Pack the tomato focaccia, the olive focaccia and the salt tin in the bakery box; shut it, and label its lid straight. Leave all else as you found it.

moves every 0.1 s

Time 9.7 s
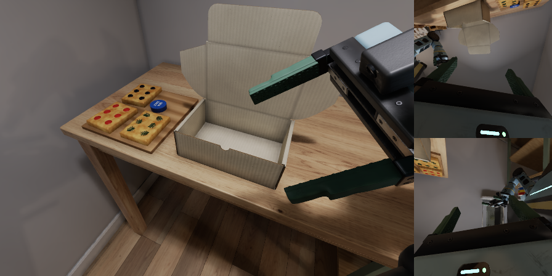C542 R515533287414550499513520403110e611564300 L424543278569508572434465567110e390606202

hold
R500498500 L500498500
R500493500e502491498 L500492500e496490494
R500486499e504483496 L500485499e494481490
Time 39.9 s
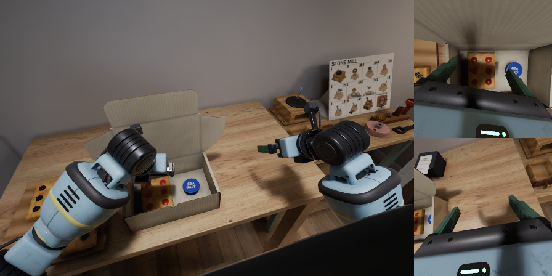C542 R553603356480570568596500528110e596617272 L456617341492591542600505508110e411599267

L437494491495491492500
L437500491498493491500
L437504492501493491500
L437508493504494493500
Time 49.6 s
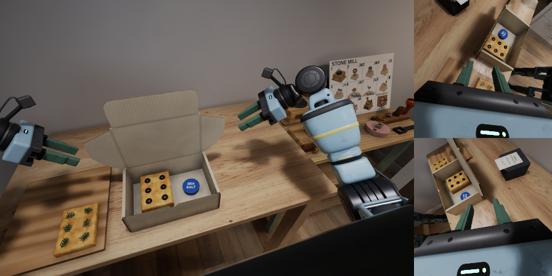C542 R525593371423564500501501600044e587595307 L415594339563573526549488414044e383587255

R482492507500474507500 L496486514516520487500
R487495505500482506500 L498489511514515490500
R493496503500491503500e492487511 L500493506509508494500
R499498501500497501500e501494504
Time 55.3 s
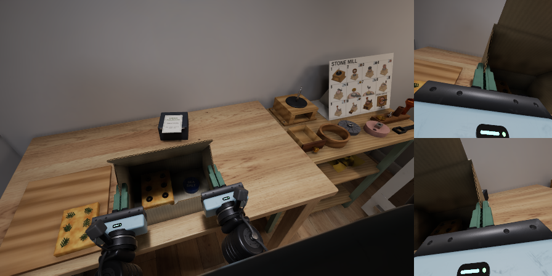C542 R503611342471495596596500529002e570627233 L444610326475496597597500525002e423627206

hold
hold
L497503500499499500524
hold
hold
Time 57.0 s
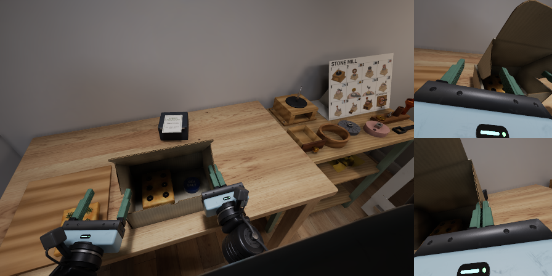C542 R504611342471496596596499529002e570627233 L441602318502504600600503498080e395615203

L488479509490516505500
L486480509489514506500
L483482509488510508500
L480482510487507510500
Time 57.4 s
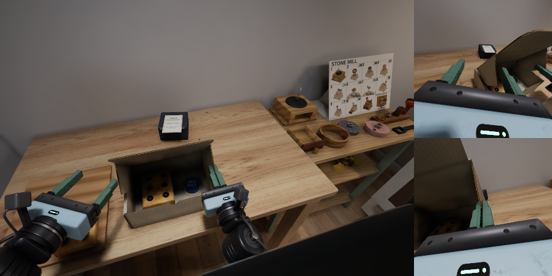C542 R504611342471496596596499529002e570627233 L435593322520520596597511477080e372593213

L481482511486505511500
L483482512485503512500
L489481514484504513500
L497479515484507512500
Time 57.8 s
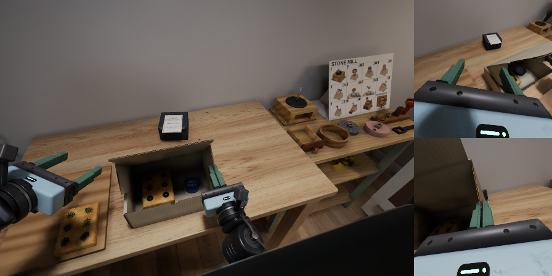C542 R504611342471496596596499529002e570627233 L428585327520544588592522468080e363575225

L507478517484513511500
L516478518484518510500
L526478516485524508500
L534480513487529506500
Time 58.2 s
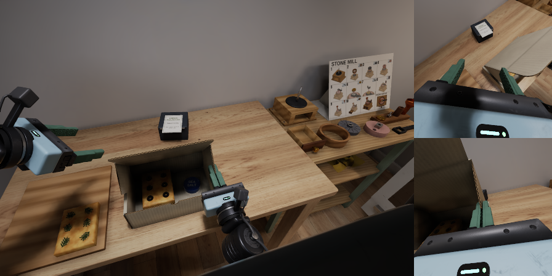C542 R504611342471496596596499529002e570627233 L433576334531566569577525441080e366565243

L539483508489534505500
L540488503491535503500
L535492499494532501500
L527497495497525500500
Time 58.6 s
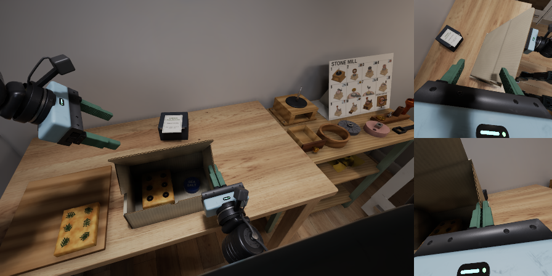C542 R504611342471496596596499529002e570627233 L449570336554575538538518409080e375560260

L518506487498514500500
L510516480498505500500
L506524478497501499500
L504528482497500499500
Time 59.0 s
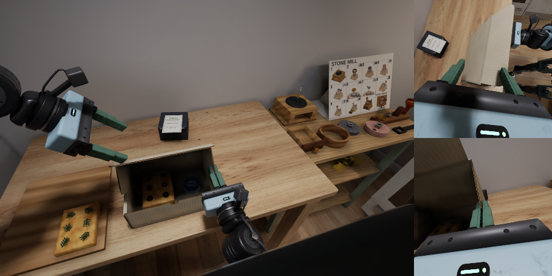C542 R504611342471495596596499529002e569627233 L455576329559576528526515405079e375564260

L503533487497500499500
L501536493496500500500e497513491
L499535500496500500500
L497530506497500500500
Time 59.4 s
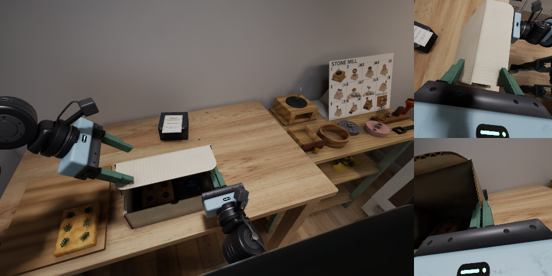C542 R504611342471495596596499529002e569627233 L456589325560576524526510404080e374569256

L496526510498500500500
L495522512498500500496
R500501501 L496517511498500500500
L497513509499499500491
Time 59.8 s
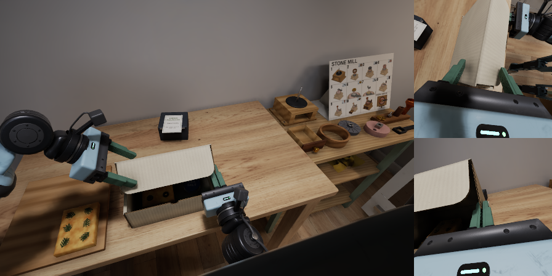C542 R504611342472496596596499528002e570627233 L455597329561576521526505403076e376573257

L498508506
L499507503
L499506502499500501500
hold
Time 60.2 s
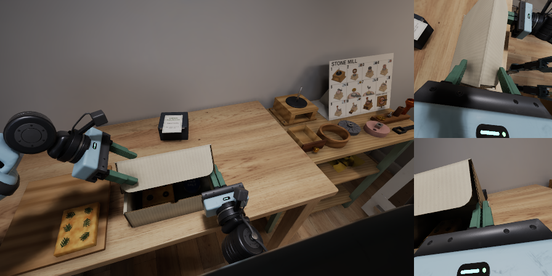C542 R504612342472496596596499528002e569627233 L454598330562576521526505404070e377574258

hold
hold
R499500501499500501522
hold
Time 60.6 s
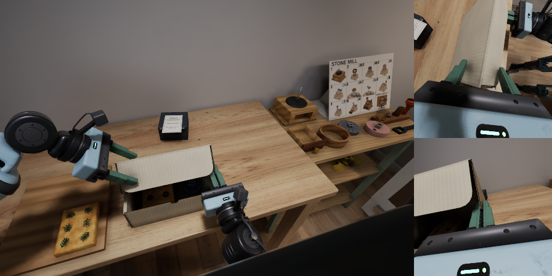C542 R504611342472496596596500528012e569627233 L454599330561576520526505403070e377574258

hold
R500501500
Re507500506
Re517500516
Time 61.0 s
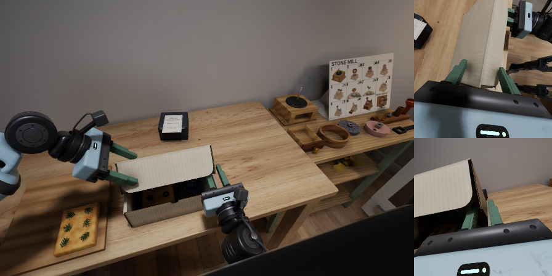C542 R504612342472496596596500528024e570627234 L455599330561576520526505403070e377574258

Re523499524
R500500501e524498527
Re523496529
Re522495530
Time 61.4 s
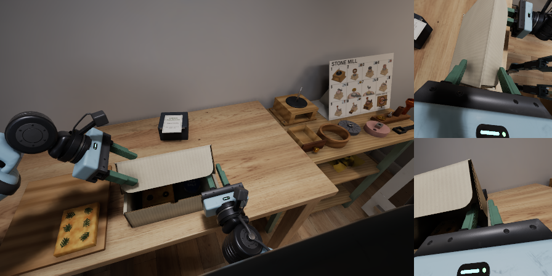C542 R504612342472496596596500528024e580627245 L454599330561576520525505403070e377574258

R503499495e521494520
R508500482e520494498
R513499471 L500504501503499501500
R516499467 L503507503508499503500
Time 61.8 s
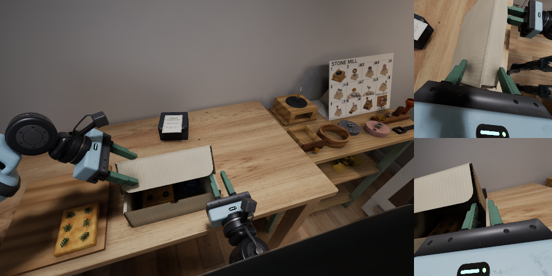C542 R508611333472497596596500528024e589624246 L455599330561576523526508404069e377574257

R516501474499497501510e522491474 L504512502513500504496
R514503489498491503500 L504516499518500505500
R512503502496484507500 L503519495520499506494
R512500508492479510500 L502518495520499506496
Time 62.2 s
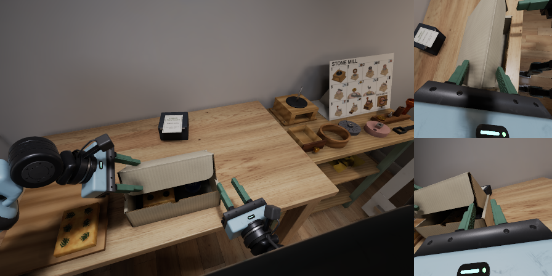C542 R514612329456499590589509544034e602618241 L456605329555572542524535409061e375577251

R512499510487479511500 L502519494518500505497
R511495513483481511500e544462539 L501519494517500505500
R507492518480485512500e537460546 L501519494515500504500
R503488521477489512500e527460550 L501518495513500504500
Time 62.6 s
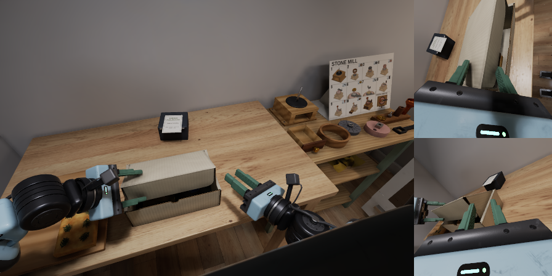C542 R517609335434510574572537559034e621602257 L457612326551563559521557421060e373584242

R499486522475493512500e518462549 L501515494504500501500
R495484522474497512500e510466547 L501509492489500497500
R492481523473501511500 L502503491479500494512
R489480523472503510500 L503500489476500494500
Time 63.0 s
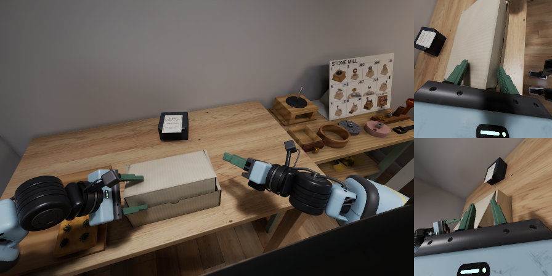C542 R515602345429526566561569539034e626588277 L458615323554569548523542412072e373583242

R485479522471505510500 L503501488478500494522
R480478522469507508500 L503503489481500495500
R475478521468508505500 L502506491485500496513
R470478519468509502500 L502509493488500497500
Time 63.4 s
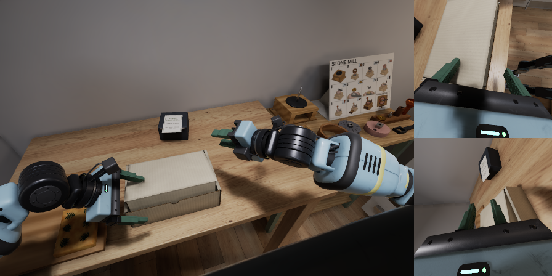C542 R507593354433547557556583497034e616583295 L459616318559575529525517405100e374581246

R467481518468511499500 L501511495492500498504
R464484518469514495500 L500511497494500499500e502500502
R462488519471519492500 L500512498495500499500e502500502
R460494521475525490500 L500512499
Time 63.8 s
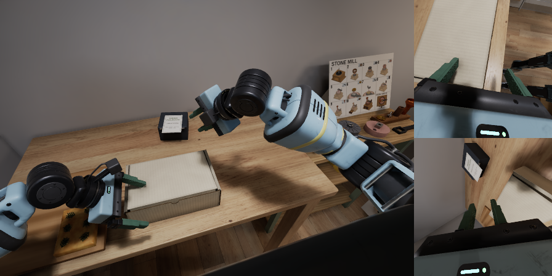C542 R491587363450574545554567449034e588581316 L459620318560576523525509404104e374582247

R460506524482530489500e419480528 L499512500
R461517528492534490500e424484515 L499506500
R465529531501535493500e433495503
R470540533510532498500e446507494
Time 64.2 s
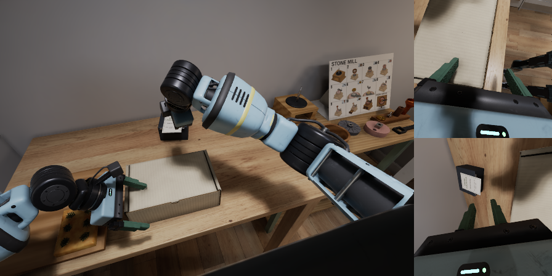C542 R475596375484583553529556422034e556574324 L459622318561576523525509404104e375583247

R476548535518527502500e459517488
R482551535524521504500e469523484
R486550530525515505500e475527481
R489542522522508505500e480531478
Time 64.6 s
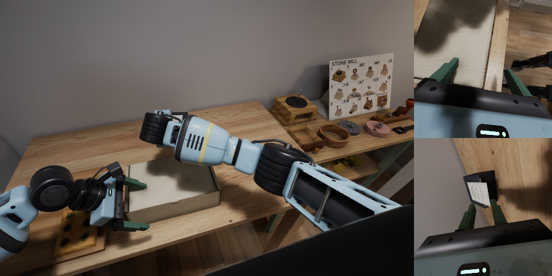C542 R467616389499561579504579439034e540582318 L459622317561576523525509404104e375583247

R491532513517502504500e486528479
R496518506e495516487
hold
R501502500501500500500
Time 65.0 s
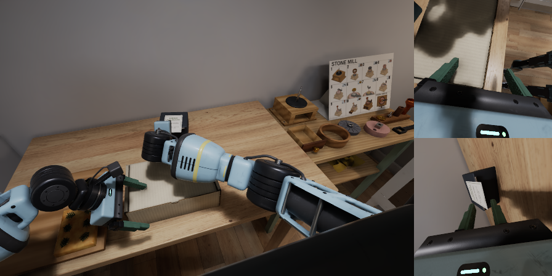C542 R465622391498552585501585448034e536589312 L459622318560576523525509404104e375583247

R501502500
hold
hold
R502505509500499500508e498502498 L500491500
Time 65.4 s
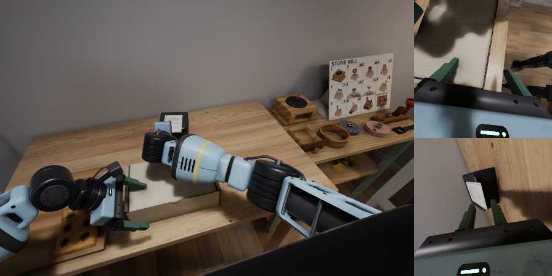C542 R465622392498552586501586448035e536589312 L459622317560576523525509404104e375583247

R504510519e493503496 L499481502
R503509522501500500500e489501495 L497480513499500499500
R500505519502500500460e487498495 L494487523
R500502512501500500460e491498497 L493490528498500498500
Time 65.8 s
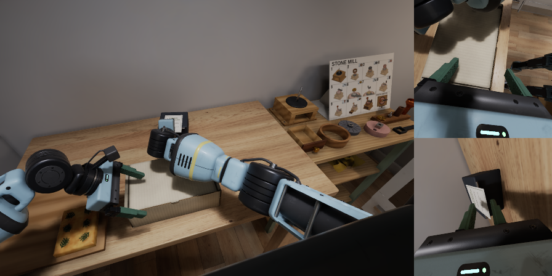C542 R466625400498550586502586450026e532589310 L457615324561576522525507404104e376580251

R500500504501500500467 L492491529
L492492529498500498500
L493491529
R500505497498500500500 L492491528498500499500
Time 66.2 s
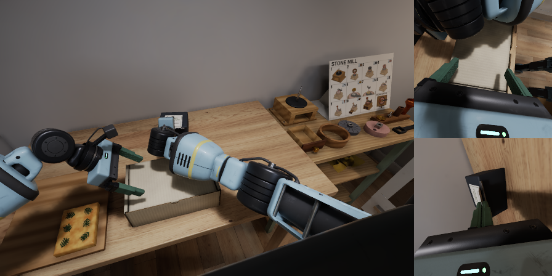C542 R466624401497548588502588452000e531589310 L454611337563575520525504403104e380578258

L493492526498500498500
L495494517
hold
L499499501
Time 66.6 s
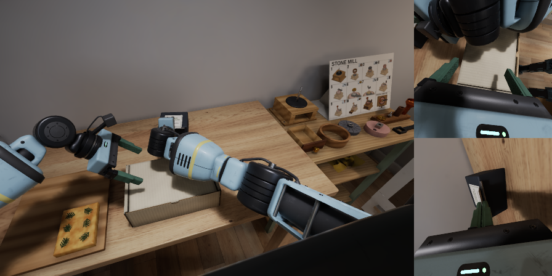C542 R466623401497548588502588452000e531589310 L452609342564574518525502403104e383577263

hold
R500502495 L500500500501500500460
R500486487e508509497 L500500500501500500460
R501468475498499501500e515515495 L500499500500499500460
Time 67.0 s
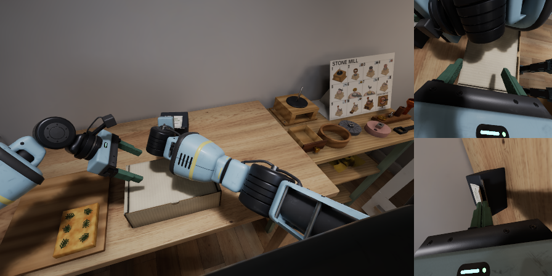C542 R466620397497550587502587450000e532590309 L453610342564574519526502403080e384577262

R505462461502497501500e522525489 L501498498500500500460
R510472456504496501500e526528486 L501499499500500501460
R512486453505496501500e529529485 L500503500500500500460
R511488451506495501500e529525485 L500500501500500500460
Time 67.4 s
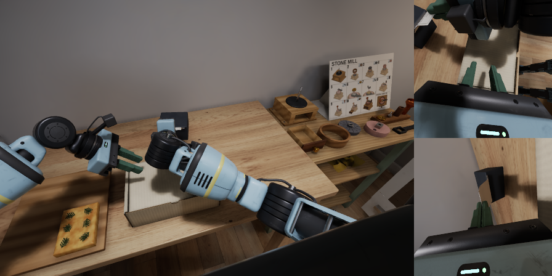C542 R470609379491544589503590456000e543602304 L453609342564574519526503403023e383577263

R510492448506494500500e528522484 L499500500500500500470
R509494447506494500500e525519483
R508498446506495501500e522518482
R506499446506495501500e520517482
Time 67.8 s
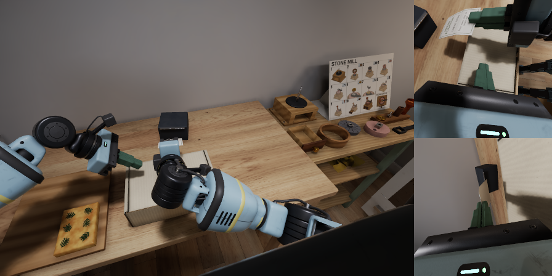C542 R473606356482536592506593465000e554610298 L452609342564574519526503403000e383577263

R505501446506495501500e517516481
R505502446506495501500e515514480
R505503446506495500500e514513479
R504503450505495500500e511515475
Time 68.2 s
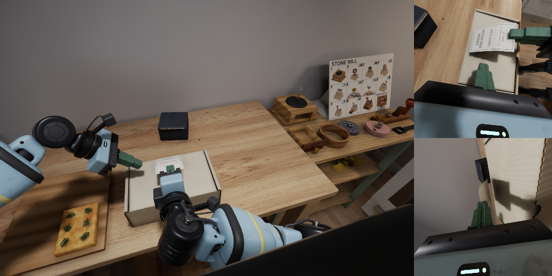C542 R475607333475528593507596473000e561617289 L452609342564574519526503403000e383577263

R502502468e506511480
R501502488501499500500e502505491
hold
hold
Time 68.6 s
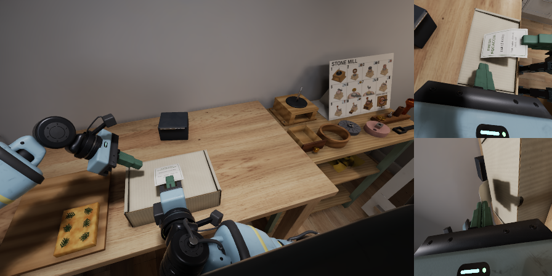C542 R476607328473526593508597475000e562619284 L452610342564574519526503403000e383577263

hold
hold
R499511507500502500500
R498521514500503500500 L503501501
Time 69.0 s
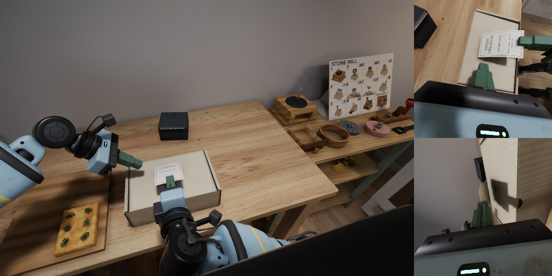C542 R476610330475526593507597475000e562620284 L452609342564574519526503403000e383577263

R499522511 L516505508
R500516504 L531508516500501500500
R501513500e502505489 L539510519
R500512500e501506486 L538511519500501500500
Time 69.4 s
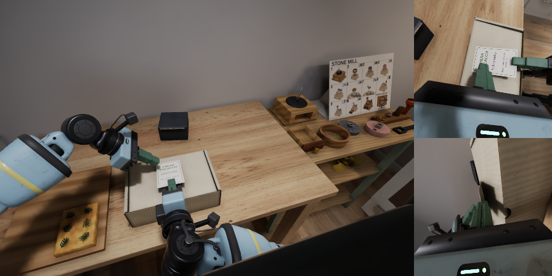C542 R475617332475526593507597475000e563621281 L465613349564574518525503403000e391579270

R500508499 L530516514
L520519508
L510518503
L503513501
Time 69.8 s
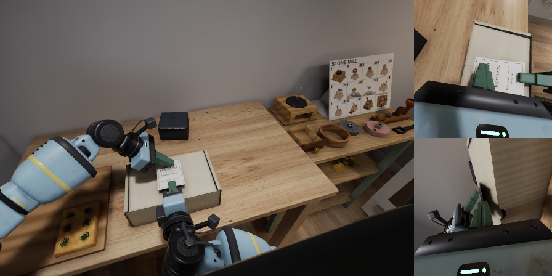C542 R476618332475526593507597475000e564622279 L473620352565574518524503403000e400581274

L499507500
hold
hold
R500500500500500500513
